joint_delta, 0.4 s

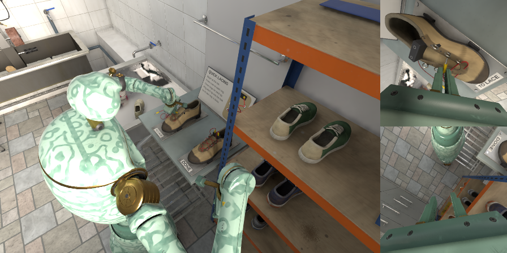R joints 124 96 -91 132 -126 151 -154, 236 -422 288, -12 12 -99, 71 71 0, 34. L joints 71 45 -78 110 89 -116 -149, 483 221 107, 30 26 -92, -88 -30 -37, 7. Torso joints 337. Base. Camera 29 -574 974, 39 54 -74, 80 -60 -2

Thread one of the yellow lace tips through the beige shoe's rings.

R501500498499506496503500 L494504506502490515479493 B500500500
